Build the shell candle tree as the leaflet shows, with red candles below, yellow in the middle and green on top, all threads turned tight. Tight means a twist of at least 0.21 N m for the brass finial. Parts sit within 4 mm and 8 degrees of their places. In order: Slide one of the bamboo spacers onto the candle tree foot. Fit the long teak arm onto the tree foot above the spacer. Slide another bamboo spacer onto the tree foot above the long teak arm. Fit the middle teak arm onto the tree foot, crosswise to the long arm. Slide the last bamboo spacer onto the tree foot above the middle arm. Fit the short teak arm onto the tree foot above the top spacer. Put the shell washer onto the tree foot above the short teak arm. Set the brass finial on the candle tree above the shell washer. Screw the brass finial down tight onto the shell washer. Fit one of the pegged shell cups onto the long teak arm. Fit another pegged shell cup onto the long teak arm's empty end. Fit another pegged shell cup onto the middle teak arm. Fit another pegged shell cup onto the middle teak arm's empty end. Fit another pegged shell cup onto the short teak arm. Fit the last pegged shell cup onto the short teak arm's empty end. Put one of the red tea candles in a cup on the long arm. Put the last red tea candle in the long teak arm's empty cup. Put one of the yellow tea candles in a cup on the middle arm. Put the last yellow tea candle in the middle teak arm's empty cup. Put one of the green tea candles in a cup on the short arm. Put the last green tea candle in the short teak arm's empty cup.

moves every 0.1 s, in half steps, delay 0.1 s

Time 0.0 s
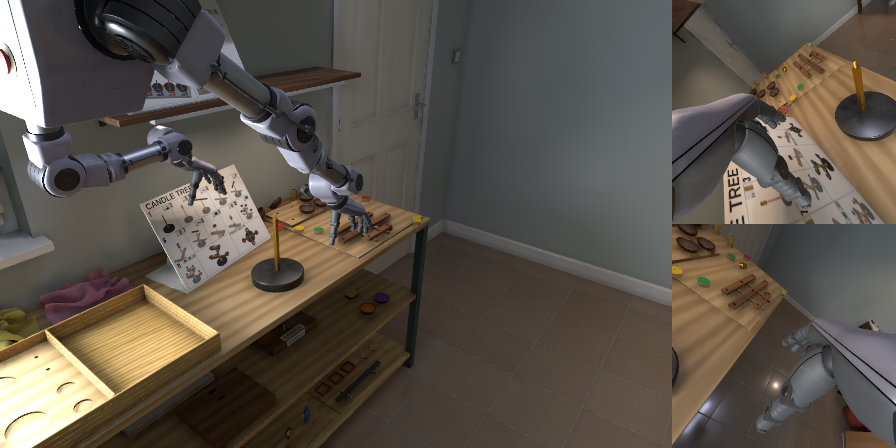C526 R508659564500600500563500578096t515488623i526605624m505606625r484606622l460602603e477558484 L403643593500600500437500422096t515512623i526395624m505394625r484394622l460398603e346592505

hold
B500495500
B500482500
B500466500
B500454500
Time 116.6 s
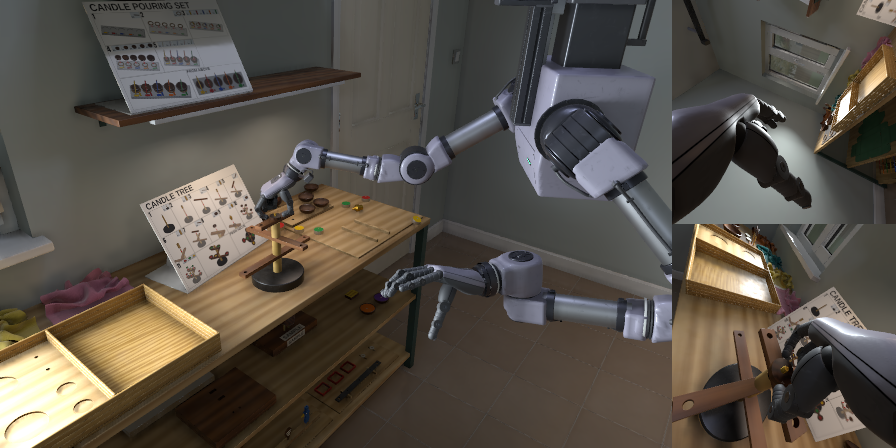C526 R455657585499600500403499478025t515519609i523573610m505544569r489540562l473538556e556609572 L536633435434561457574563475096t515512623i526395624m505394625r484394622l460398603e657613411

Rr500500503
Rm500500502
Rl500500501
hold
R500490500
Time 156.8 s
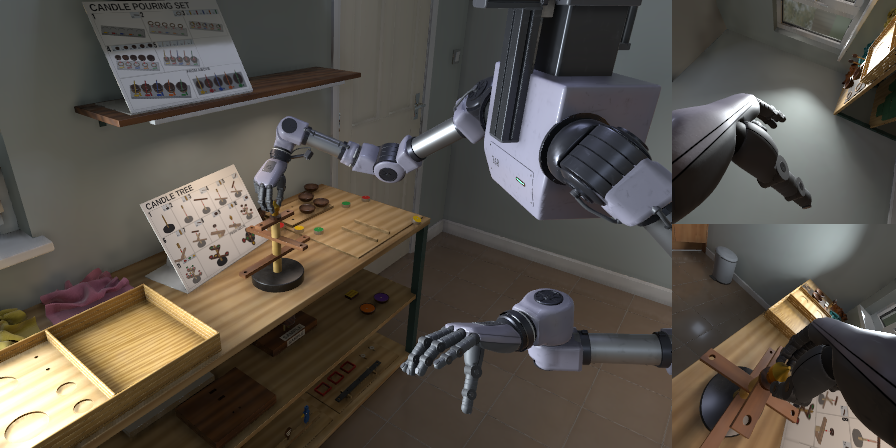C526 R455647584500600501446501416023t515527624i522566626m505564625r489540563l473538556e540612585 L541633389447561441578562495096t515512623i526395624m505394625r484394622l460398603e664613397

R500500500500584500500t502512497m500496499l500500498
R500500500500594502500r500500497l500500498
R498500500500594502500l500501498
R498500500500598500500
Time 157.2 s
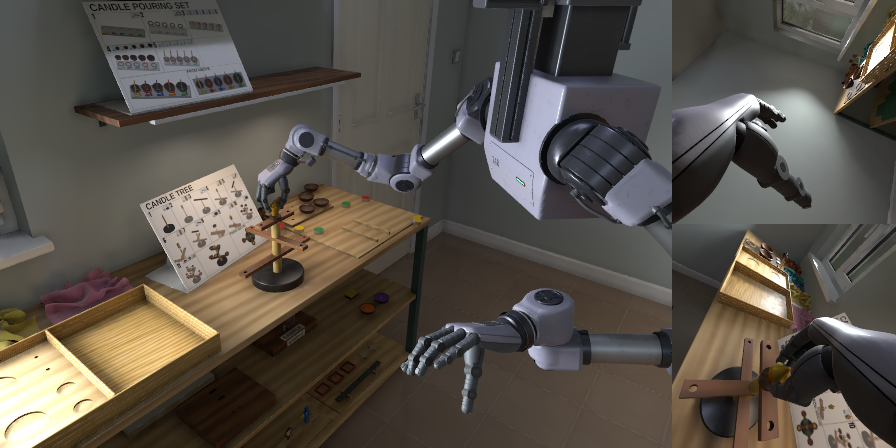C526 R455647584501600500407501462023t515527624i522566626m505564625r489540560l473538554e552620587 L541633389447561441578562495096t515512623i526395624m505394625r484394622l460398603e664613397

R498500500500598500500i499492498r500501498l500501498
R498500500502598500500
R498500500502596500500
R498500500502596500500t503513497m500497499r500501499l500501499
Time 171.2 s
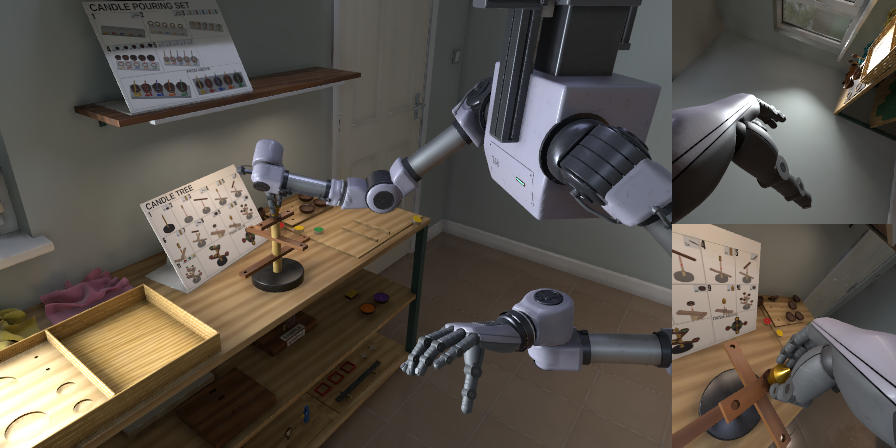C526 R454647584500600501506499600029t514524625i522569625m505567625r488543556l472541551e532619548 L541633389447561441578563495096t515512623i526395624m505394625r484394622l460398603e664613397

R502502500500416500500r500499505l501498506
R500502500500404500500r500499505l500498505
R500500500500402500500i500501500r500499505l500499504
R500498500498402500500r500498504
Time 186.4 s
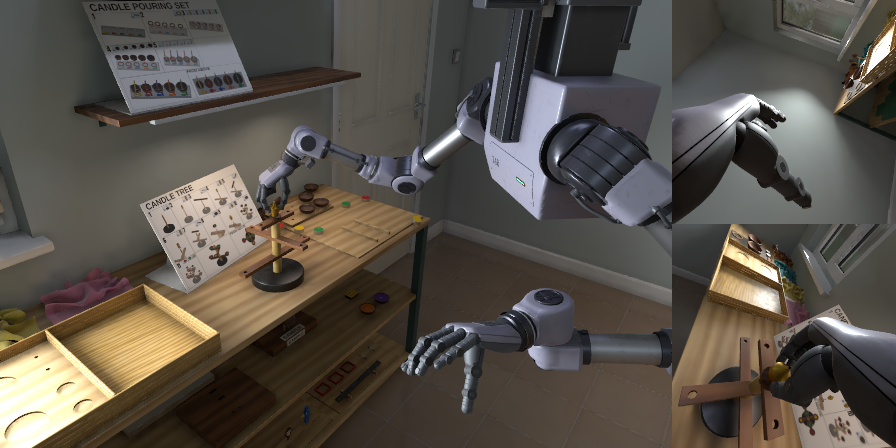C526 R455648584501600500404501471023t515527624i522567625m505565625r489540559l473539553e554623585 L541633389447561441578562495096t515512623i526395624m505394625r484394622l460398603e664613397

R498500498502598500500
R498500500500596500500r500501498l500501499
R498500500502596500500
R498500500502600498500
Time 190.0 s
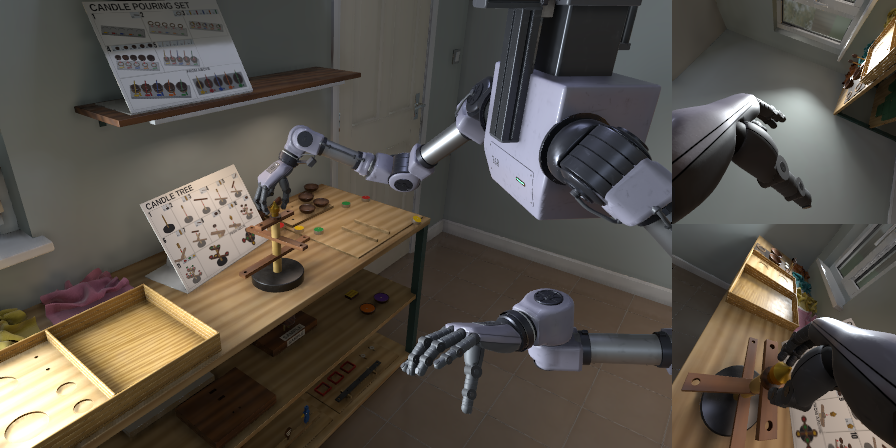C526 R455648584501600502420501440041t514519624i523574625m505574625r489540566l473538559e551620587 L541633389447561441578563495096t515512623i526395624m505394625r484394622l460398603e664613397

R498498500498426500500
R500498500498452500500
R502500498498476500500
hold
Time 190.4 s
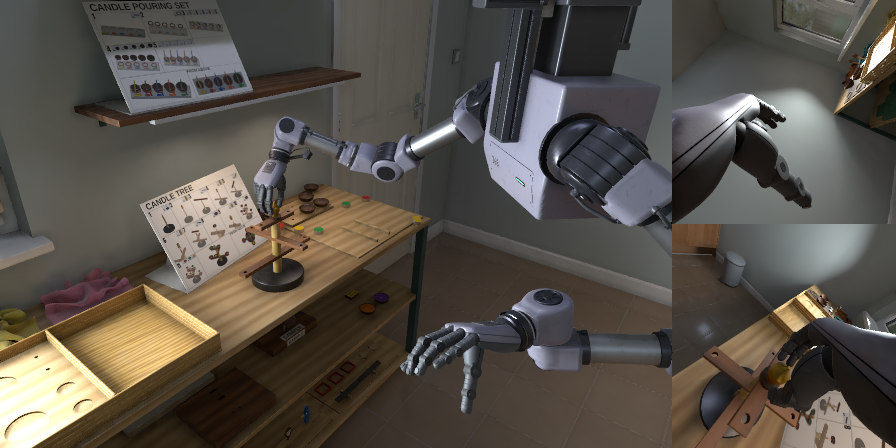C526 R455648584500600500457500410041t514519624i523574625m505574625r489540566l473538559e539611585 L541633389447561441578563495096t515512623i526395624m505394625r484394622l460398603e664613397

hold
hold
Rt501504500i500497500m500497500
Rt501507500i499493500m500494500
R500500500500502500500t500510500i499490500m500491500
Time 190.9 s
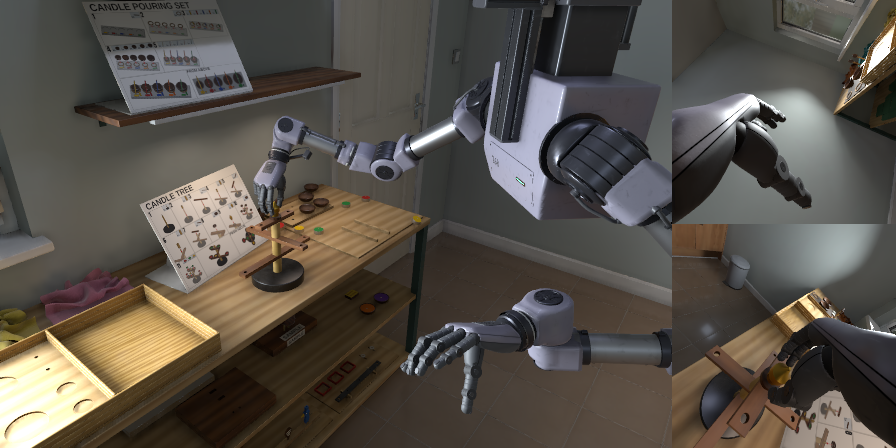C526 R455648584500600500458500409037t515520624i523573625m505573625r489540566l473538559e538611584 L541633389447561441578563495096t515512623i526395624m505394625r484394622l460398603e664613397

hold
R500500500500502500500t500504499i500499500m500499500r500500499
R500500500500502500500t501507498i500498499m500500499r500500497l500500498
R500500500500506500500t501510497i500497498m500498498
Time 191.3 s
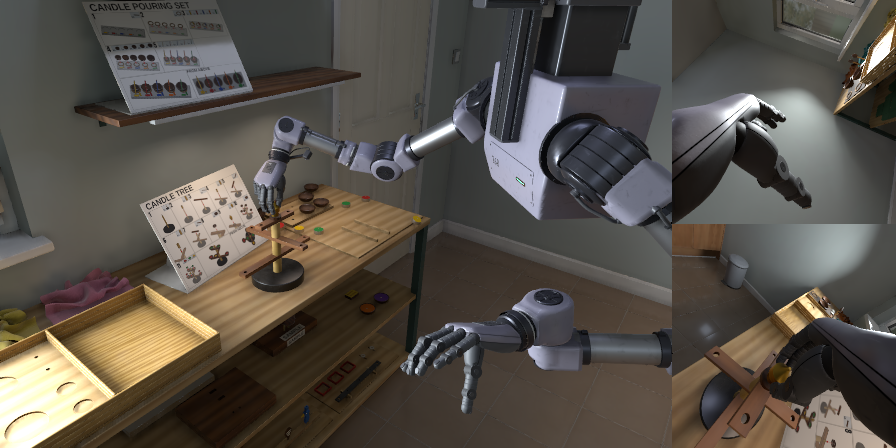C526 R455648584500600500457500410026t515526624i522567626m505567625r489540565l473538559e538611584 L541633389447561441578563495096t515512623i526395624m505394625r484394622l460398603e664613397

R498500500500510500500m500498499r500500497l500500497
R498500500500520500500t501510498i499494499m500496500r500500497
R498500500500536500500t502508498m500497500l500500498
R500500498500562500500t502507499i500495500m500498500r500500497l500500498
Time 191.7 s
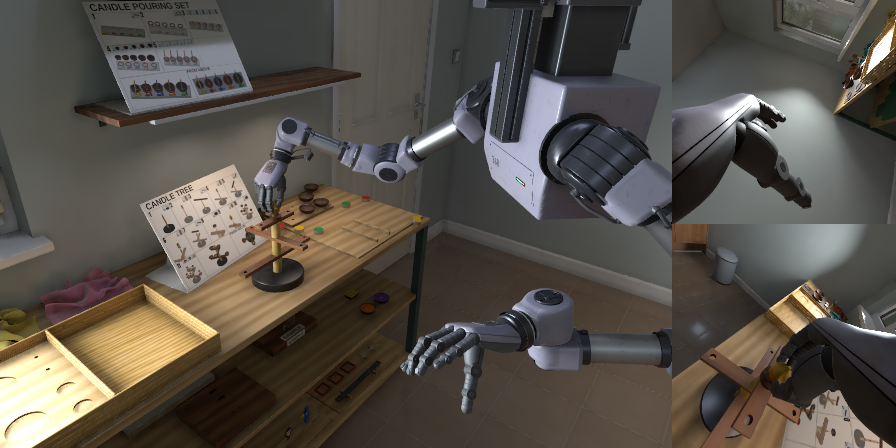C526 R455648584500600500446500416024t514527624i522567625m505565624r489540561l473538556e540612585 L541633389447561441578563495096t515512623i526395624m505394625r484394622l460398603e664613397

R500500498500584500500r500501497l500500498
R500500498500594500500i500496499l500500498
R500502498502598502500t502509498i500495498r500501498l500501498
R500502498502596502500t502511497m500498499r500501498l500501498
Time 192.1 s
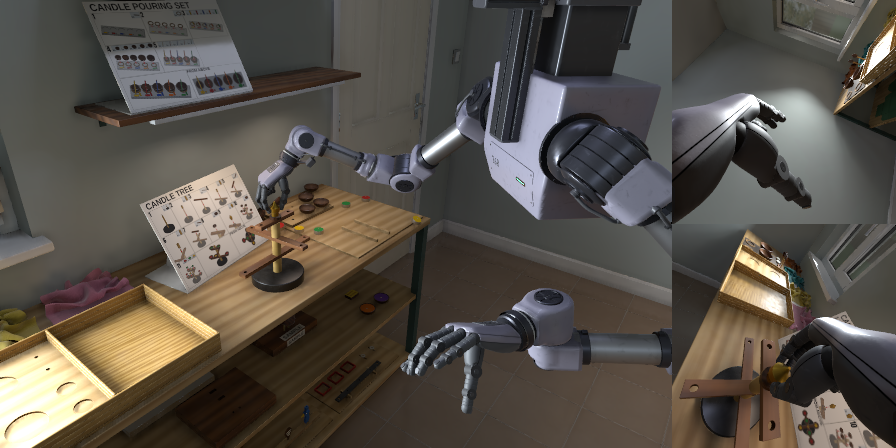C526 R455648584501600500407501463024t514527624i522567625m505565625r488541558l473538554e552621587 L541633389447561441578562495096t515512623i526395624m505394625r484394622l460398603e664613397

R498500498500596500500i500495499l500501498
R498500498500596500500m500497499r500501499
R498500498502596500500r500501499l500501499
R498500500502598498500
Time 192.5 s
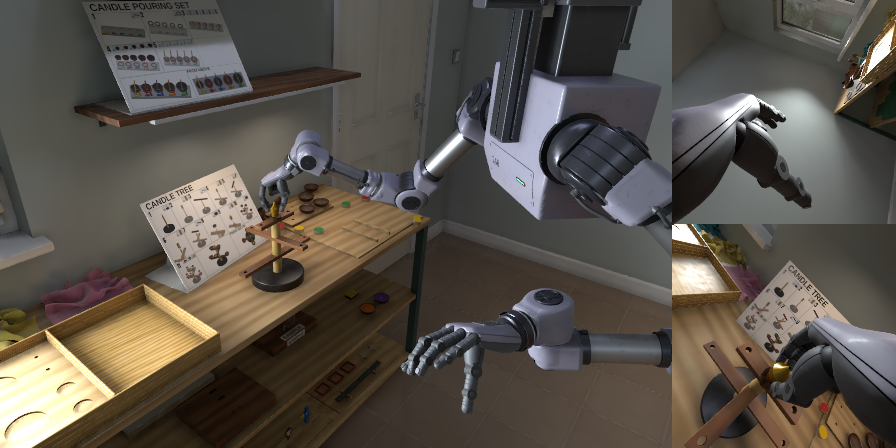C526 R455648584500600499406500533024t514527624i522567625m505565624r488542556l473539552e554629574 L541633389447561441578562495096t515512623i526395624m505394625r484394622l460398603e664613397

R496500499502596498500
R496500499502598498500
R498500498502598498500t504512497m500498499l500501499
R498500500502598498500
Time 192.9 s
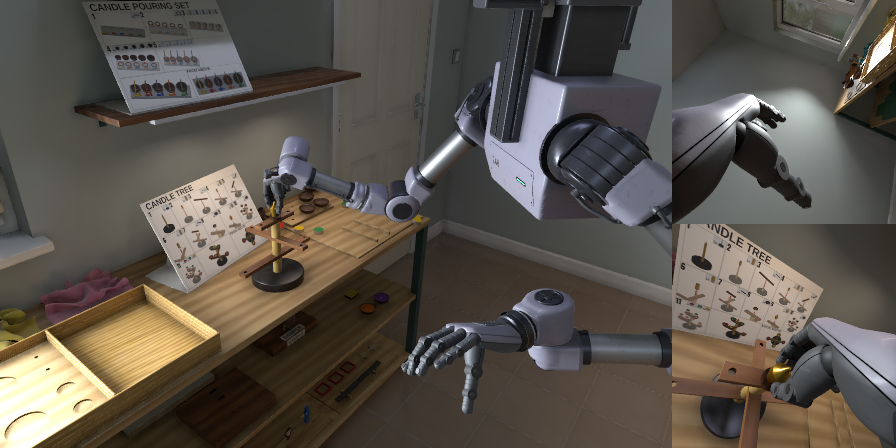C526 R455648584500600499451501587024t514526624i522566625m505564624r488543556l472540551e545629556 L541633389447561441578562495096t515512623i526395624m505394625r484394622l460398603e664613397

R496500499502594498500
R496498499502574498500
R498498500502548498500
R500498500500524498500
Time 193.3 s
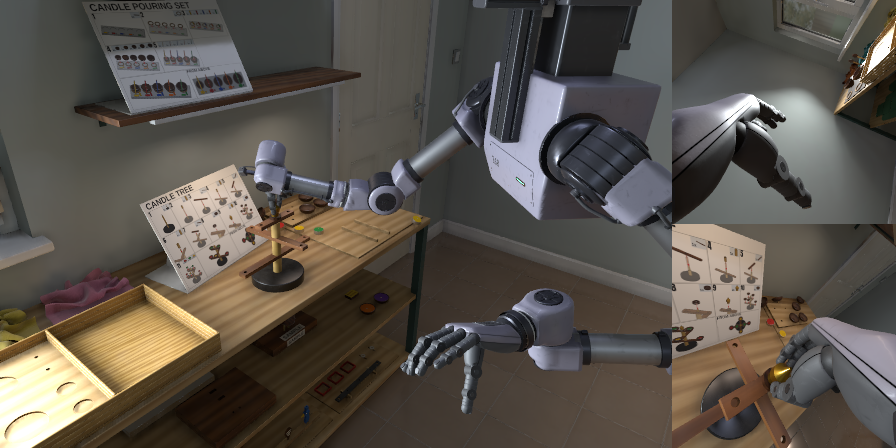C526 R455648584499600500509500600024t515527624i522566625m505565624r488543556l472540550e532620548 L541633389447561441578563495096t515512623i526395624m505394625r484394622l460398603e664613397

R500498500500508498500
hold
Rt502509498
Rt502506499i500497499m500498499
Rt501502500i500499500m500499500
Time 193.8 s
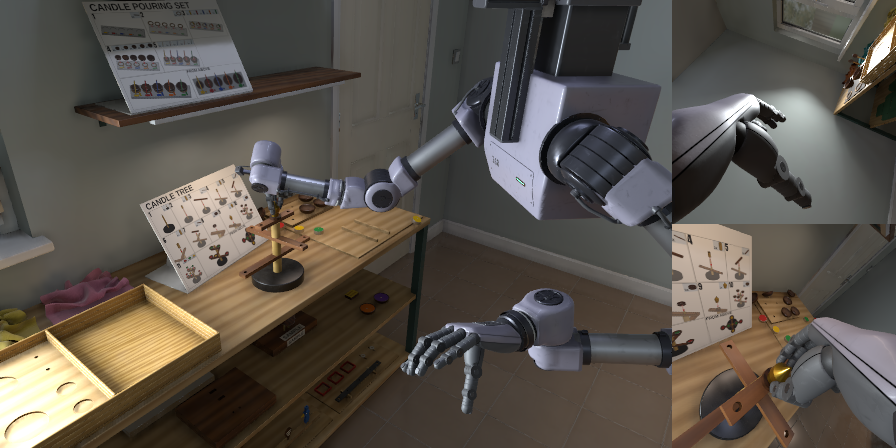C526 R455648584500600501515499599024t515526624i522566625m505566624r488543556l472540550e530618547 L541633389447561441578562495096t515512623i526395624m505394625r484394622l460398603e664613397

Rt500500499i500501500m500501500
R498500502498498500500t500499500
R498500502498496500500i500501500m500501500
R500500500500494500500t500499500i500501500m500501500
R502500500500490500500t500498500i500503500m500503500
R502500500500480500500t500494500i501507500m500506500r500499503l500499503
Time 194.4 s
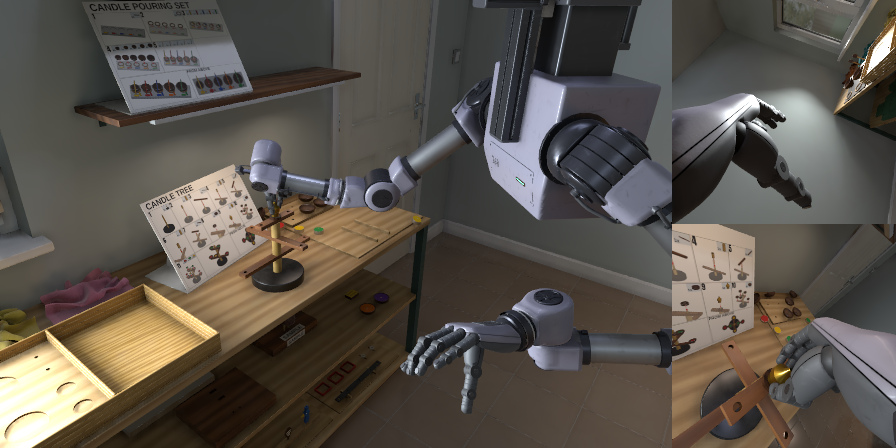C526 R454648584500600500513500599028t515525624i522568625m505567625r488543556l472540550e530618547 L541633389447561441578563495096t515512623i526395624m505394625r484394622l460398603e664613397

R500500500500464500500t500495500m500506500r500499505l501498505
R500502500500434500500r500499505l501498506
R500502500500408500500r500499506l500498505
R502500500500396500500r500499505l500499504
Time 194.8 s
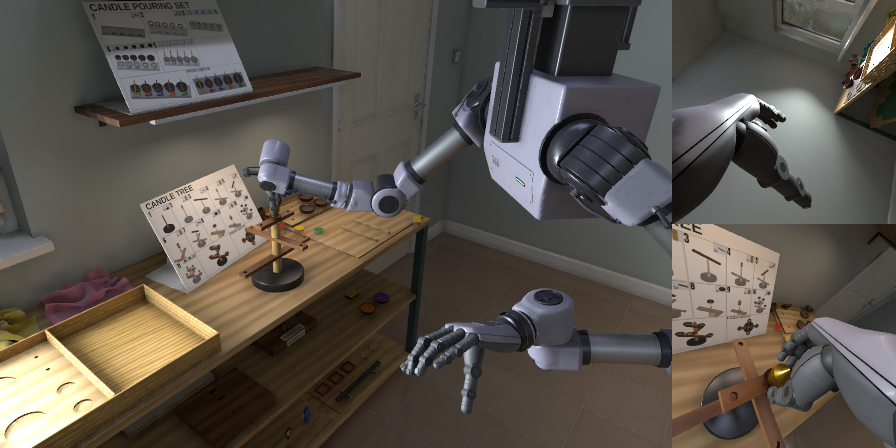C526 R454648584500600500483500599039t515520624i523574625m505573625r488542560l473538555e536624550 L540633389447561441578563495096t515512623i526395624m505394625r484394622l460398603e664613397

R500498500500392500500m500501501r500499504
R500498500500390500500
R500500500498390500500l500500501
R500500500498392500500r500500501
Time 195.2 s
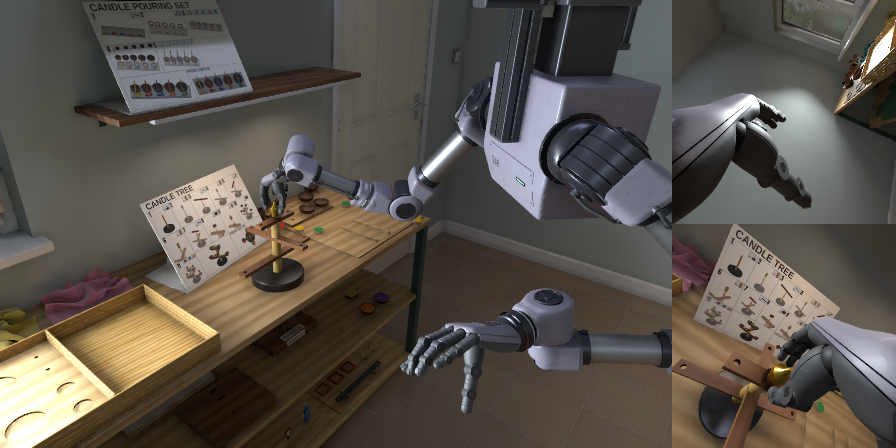C526 R455648584501600501418500558040t515519624i523575625m505575625r489540565l473538559e549631563 L541633389447561441578562495096t515512623i526395624m505394625r484394622l460398603e664613397

R500498500498392500500
R500498500496390501500
R500500502496392499500
R500498502496394499500
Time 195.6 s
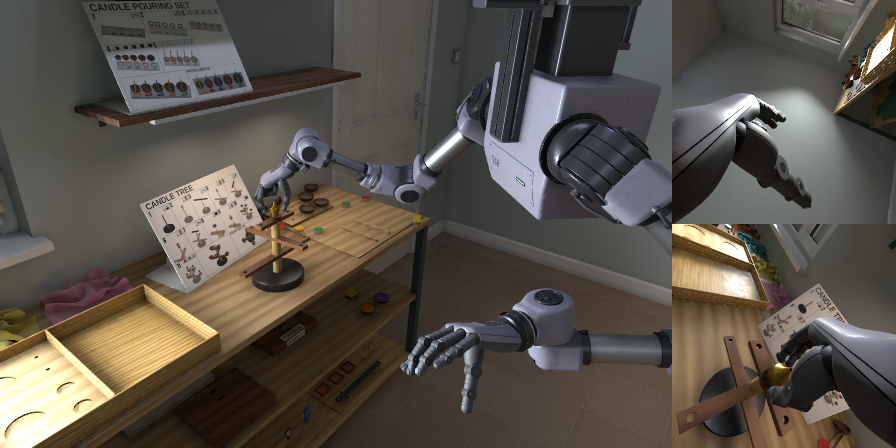C526 R455648584501600502402501481040t515519624i523575625m505575626r489540566l473537560e554625582 L541633389447561441578563495096t515512623i526395624m505394625r484394622l460398603e664613397

R500498500496392499500
R500498502496392499500
R498498502498398500500
R498498498498422500500
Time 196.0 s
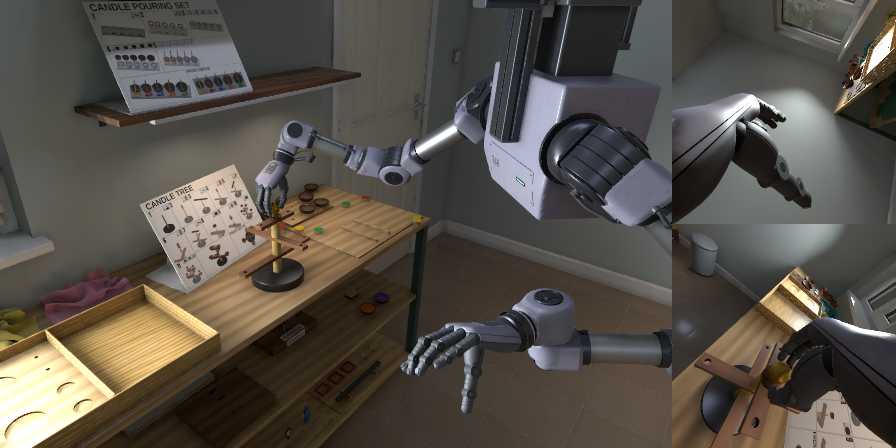C526 R455648585500600502445501416040t515519624i523575625m505575626r489540566l473537560e542613586 L541633389447561441578563495096t515512623i526395624m505394625r484394622l460398603e664613397

R501498494498448498500
R503500496498474498500
hold
hold
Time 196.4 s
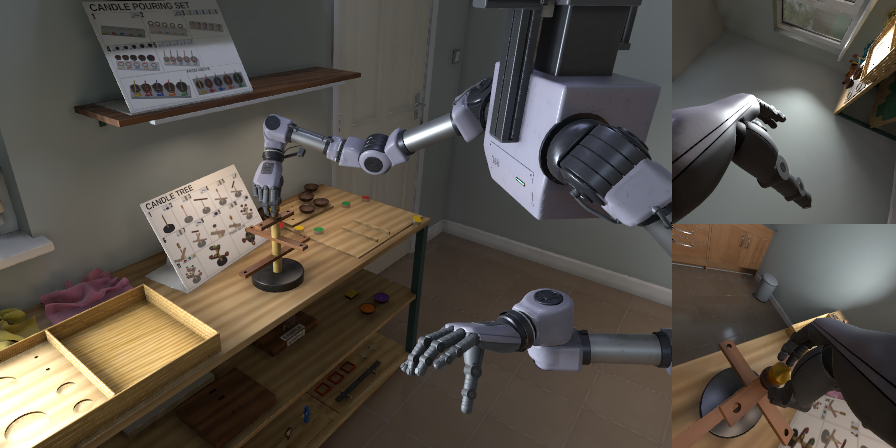C526 R455648584500600500484500401040t515519624i523575625m505575626r489540566l473537560e529604579 L541633389447561441578563495096t515512623i526395624m505394625r484394622l460398603e664613397

hold
Rt500501501i500498500m500497500
Rt500504501i499494500m500494500
Rt500508500i499491500m500491500
R500500500500502500500t500510500i499490500m500494500
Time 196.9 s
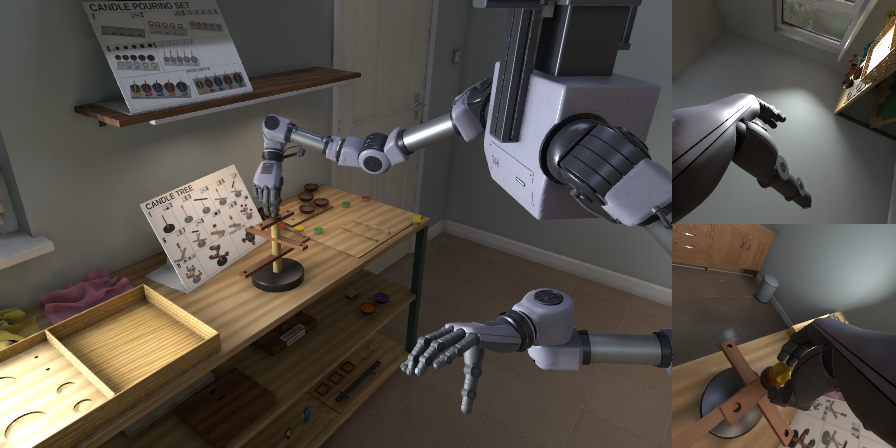C526 R455648584500600500484500401037t515520625i523573625m505572626r489540566l473537560e529603579 L541633389447561441578563495096t515512623i526395624m505394625r484394622l460398603e664613397

Rt500506500i499494500m500494500
R500500500500502500500t500501499i500499499m500499499
R500500500500506500500t501505498i500497498m500497498r500500499l500500499
R500500500500510500500t501510497i500495498m500496498r500500497l500500497
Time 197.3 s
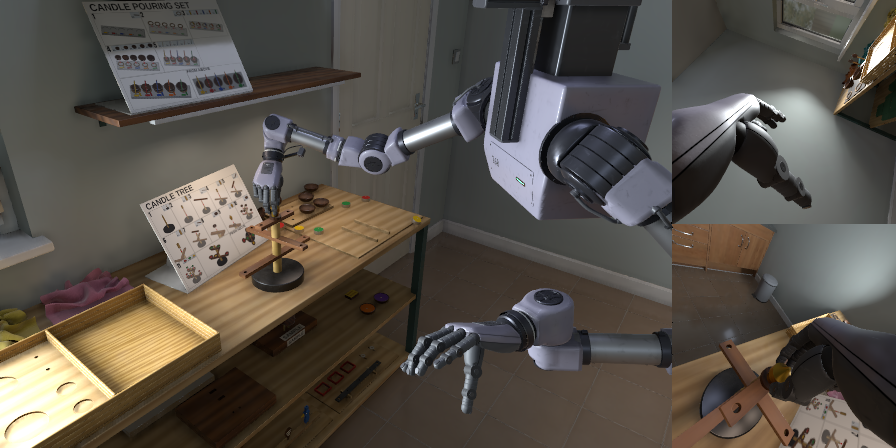C526 R455648584500600500483500401025t515525625i522566626m505565626r489540566l473537560e529604579 L541633389447561441578563495096t515512623i526395624m505394625r484394622l460398603e664613397

R500500502500522500500t501512497i500494499
R500500502500536500500t501507499i500496500m500498500r500500497
R500500502502566500500r500500497l500500498
R500500500502592500500m500498499l500500498
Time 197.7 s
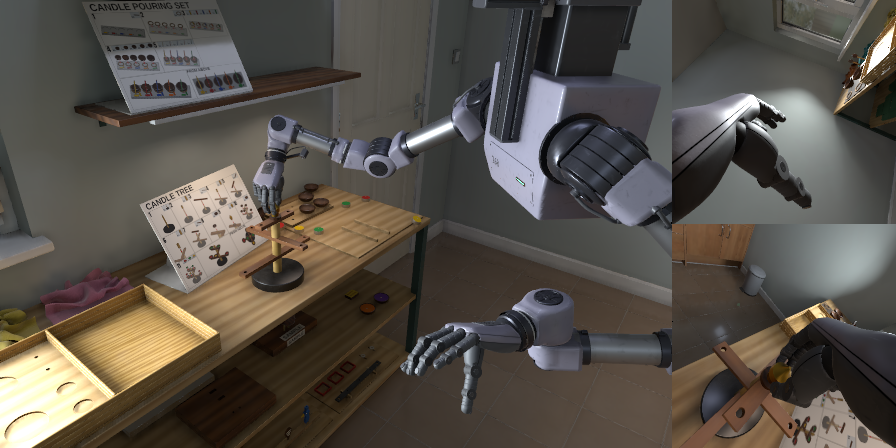C526 R455648584501600500467501406024t515527624i522566625m505565625r489540563l473537557e534608582 L541633389447561441578562495096t515512623i526395624m505394625r484394622l460398603e664613397

R502500500500606502500t501508498i500494498m500497499r500500497l500500498
R502500498500606502500t502509498i499493498r500500497l500500498
R500500498500608502500t503510498l500501498
R500500498500606502500r500501497l500501498
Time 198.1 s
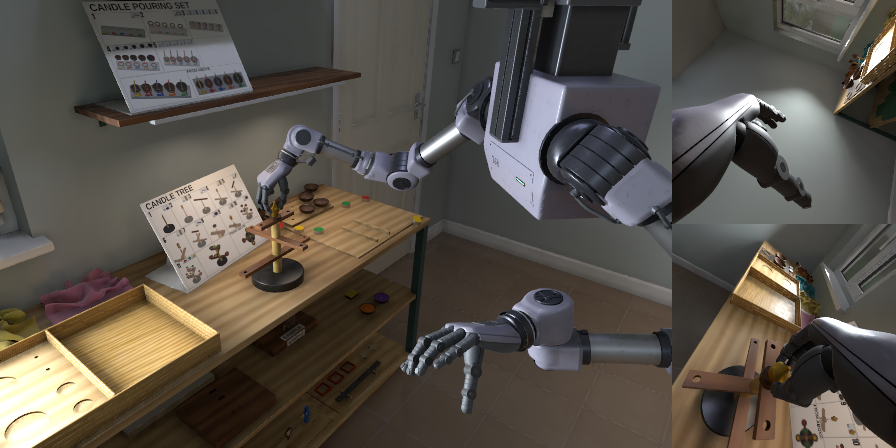C526 R455648584501600501412502452023t514527624i522567626m505565625r489540560l473538554e551620587 L541633389447561441578562495096t515512623i526395624m505394625r484394622l460398603e664613397

R498500498502610502500l500501498
R498500498502610500500
R498500498502608500500r500501499l500501499
R498500498502610500500
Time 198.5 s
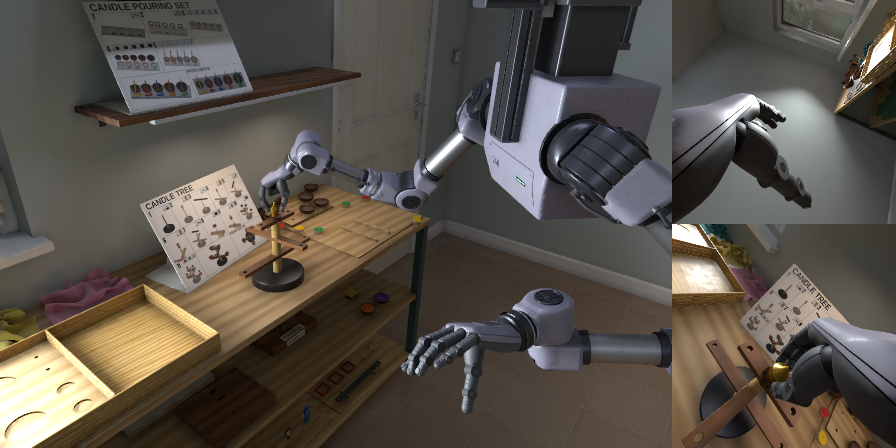C526 R455648584500600500404501529023t514527624i522566626m505564625r488541557l473539552e553630572 L541633389447561441578562495096t515512623i526395624m505394625r484394622l460398603e664613397

R498500498502608498500
R496500497502608498500
R496500497502610498500
R496498497502604498500t505511497r500501500l500501499
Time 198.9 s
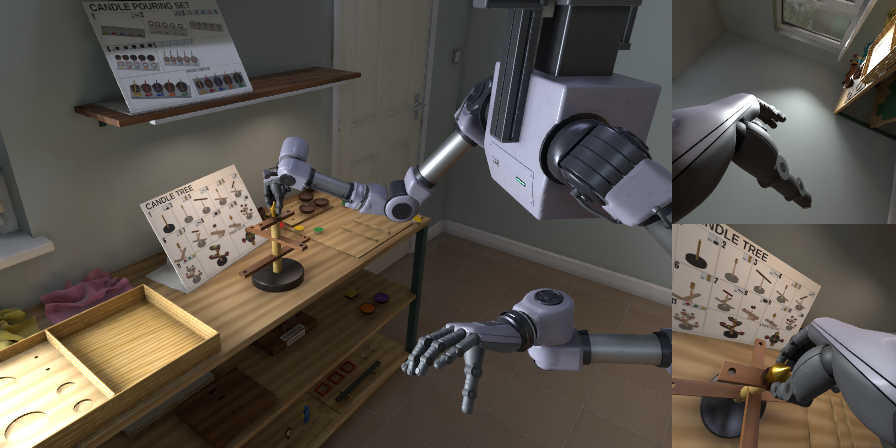C526 R455648584500600499455501589023t513526624i522566625m505564625r488542556l472539551e543628554 L541633389447561441578563495096t515512623i526395624m505394625r484394622l460398603e664613397

R498498500502580498500
R500498500503550497500
R502498500501524496500t502508498i500496499
R502498500500508498500
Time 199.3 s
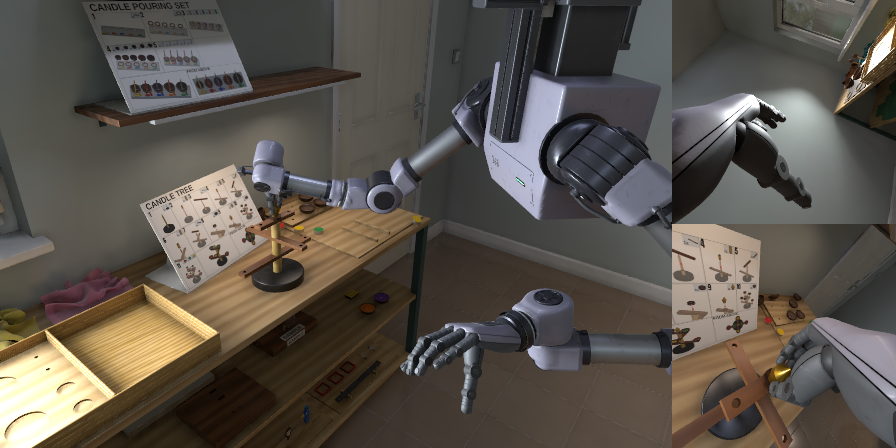C526 R455648584500600500512500599023t516527624i522565625m505565625r488543556l472540551e531619547 L541633389447561441578563495096t515512623i526395624m505394625r484394622l460398603e664613397

Rt501509498
Rt501510497i500495498m500495498
Rt501508498i500496499m500497499
Rt500503500i500499500m500499500
R500500500500498500500t500499500i500501500m500501500
hold
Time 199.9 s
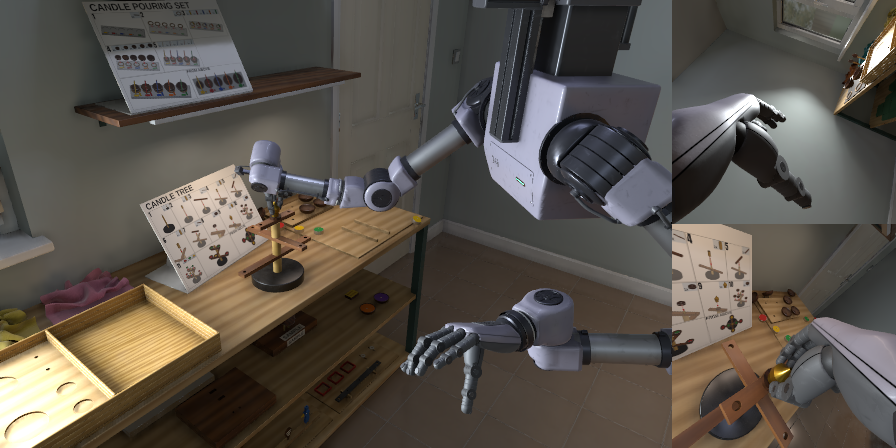C526 R455648584500600500516499599024t516526624i522566625m505565625r488543556l472540550e530618547 L541633389447561441578563495096t515512623i526395624m505394625r484394622l460398603e664613397

R500500498500496500500t500499500i500501500m500501500
R500500498500494500500t500499500i500501500m500502500
R500500500500490500500t500497500i500503500m500503500
R500500500500480500500t500494500i501507500m500508500r500499503l500499502
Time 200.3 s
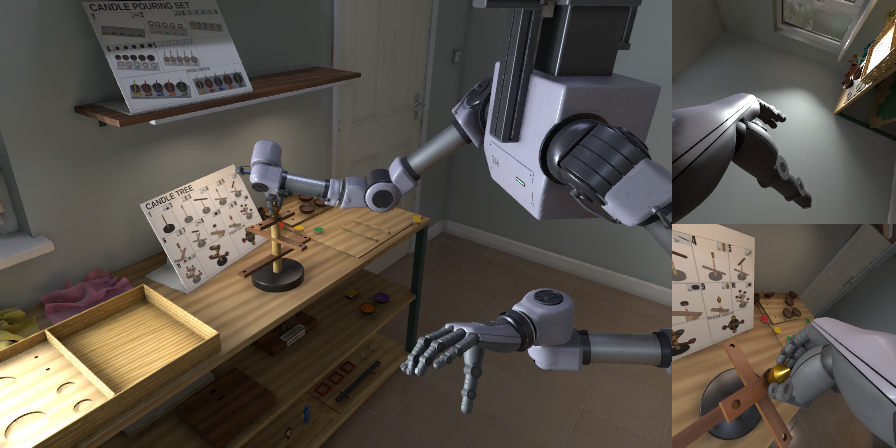C526 R455648584500600501513499599028t516524624i522567625m505567626r488543556l472540550e530618547 L541633389447561441578563495096t515512623i526395624m505394625r484394622l460398603e664613397

R500500500500464500500t499495500r500499505l501498505
R502502500498434500500t499497500r500499505l501498506
R502500500498408500500m500501500r500499505l500498505
R502500500500396500500r500499504l500499504
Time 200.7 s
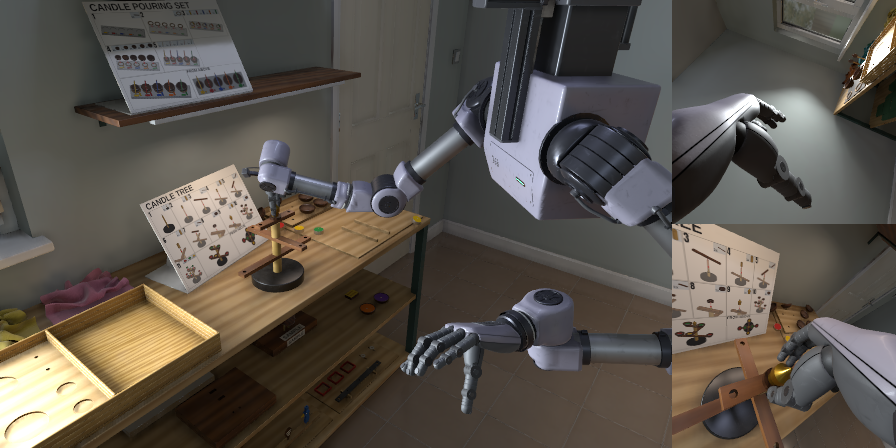C526 R454648584500600500483500599040t515519624i523574625m505575626r488542560l473538555e536624549 L540633389447561441578563495096t515512623i526395624m505394625r484394622l460398603e664613397

R500500502500394500500r500498504l500500503
R500500502500394500500
R500498500500394502500
R500498500498392502500
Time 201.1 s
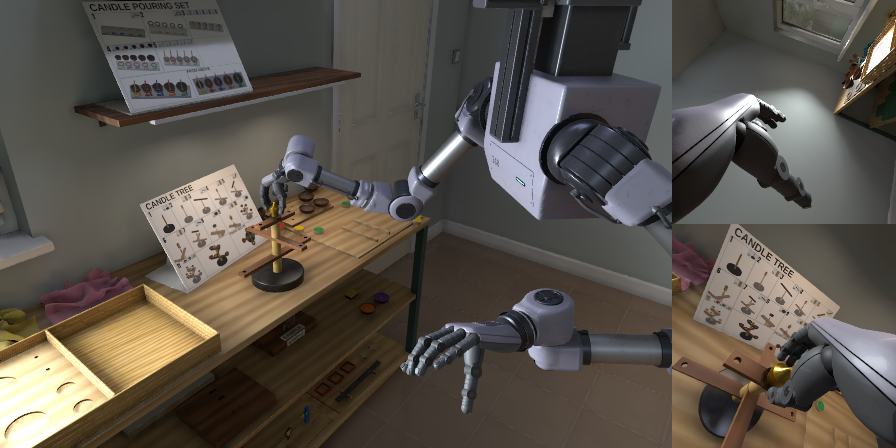C526 R455648584501600501419500559040t515519624i523574625m505574626r489540565l473538559e549631563 L541633389447561441578563495096t515512623i526395624m505394625r484394622l460398603e664613397

R500498500498398500500
R498498500498422502500
R498502498496448501500
R500504498496474499500
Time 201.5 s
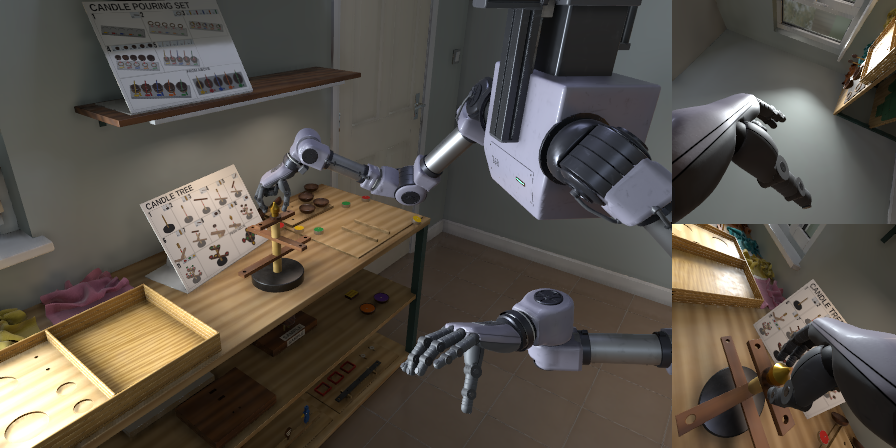C526 R455648584500600502400500492040t515519624i523574625m505574626r489540566l473538559e555627580 L541633389447561441578563495096t515512623i526395624m505394625r484394622l460398603e664613397

R500500500
hold
hold
Rt500502500i500498500m500498500
Rt500505500i500495500m500494500
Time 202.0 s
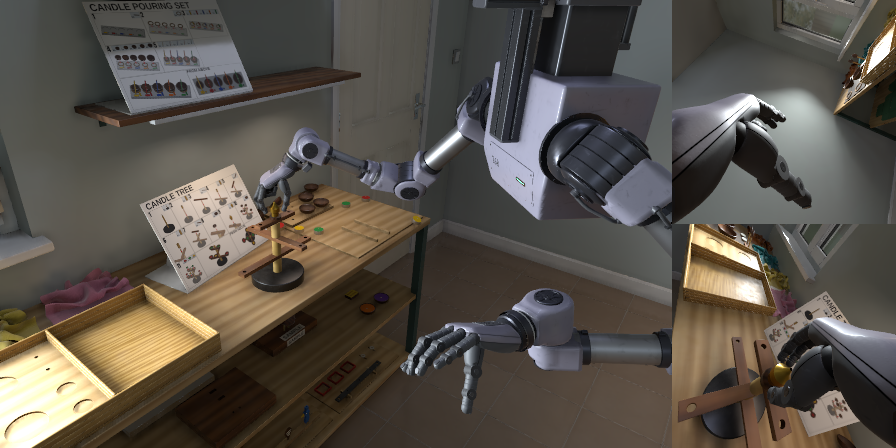C526 R455648584500600500402500481040t515519624i523574625m505574626r489540566l473538559e555625583 L541633389447561441578563495096t515512623i526395624m505394625r484394622l460398603e664613397

hold
Rt500504500i500495500m500494500
Rt500504500i500495500m500494500
Rt500504500i500495500m500494500
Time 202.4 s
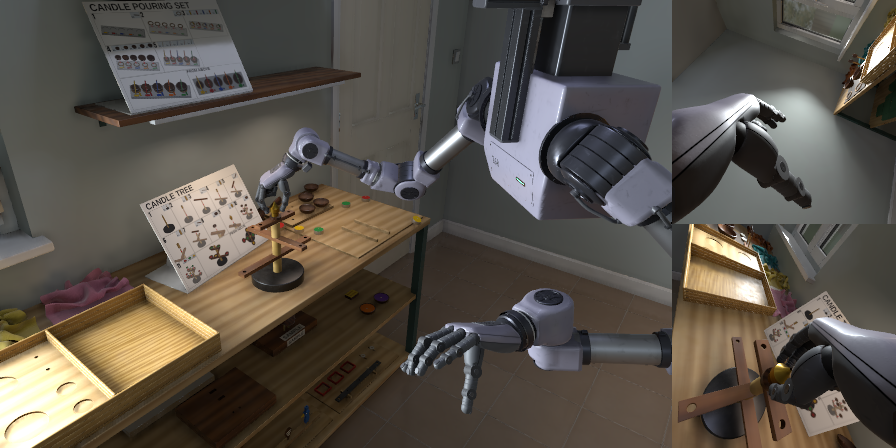C526 R455648584500600500402500481029t515524624i522568625m505568626r489540566l473538559e555625583 L541633389447561441578563495096t515512623i526395624m505394625r484394622l460398603e664613397

Rt500499500i500495500m500494500
Rt500501500i500499500m500499499
Rt501513497i500495498m500494497r500500499l500500499
Rt502526492i499489496m500489494r500500497l500500497
R500500500500502500500t503533487i499485494m500484493
R500500500500516500500i499485495r500500497
